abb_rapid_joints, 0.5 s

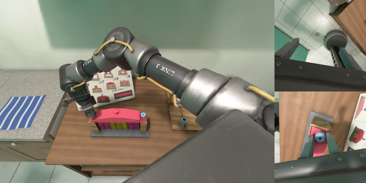R joints 90 -9 -126 66 -57 14 -103, 559 -4 188, 0 0 -100, 100 2 0, 32. L joints -24 128 22 114 -69 28 135, 420 474 477, 0 0 -100, 0 -100 0, 110. Torso joints 918. Base. Head -30 50. Camera 117 -38 809, 56 -32 -77, -50 -87 0
T_ROB_R: MoveAbsJ [90.3,-8.6,-125.6,65.5,-57.1,14.0,-103.1], vmax, fine, tool0;
T_ROB_R: g_MoveTo 32.2;
T_ROB_L: MoveAbsJ [-23.5,127.8,22.2,114.1,-68.9,28.4,134.6], vmax, fine, tool0;
T_ROB_L: g_MoveTo 110.0;
Set_torso [917.7];
Set_base [0.0,0.0,0.0];
Set_head [-30.0,50.0];

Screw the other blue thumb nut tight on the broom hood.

T_ROB_R: MoveAbsJ [90.7,-8.9,-126.6,65.8,-56.1,14.6,-117.8], vmax, fine, tool0;
T_ROB_L: MoveAbsJ [-23.5,127.8,22.2,114.0,-69.0,28.4,134.6], vmax, fine, tool0;
Set_base [-0.1,0.0,0.0];
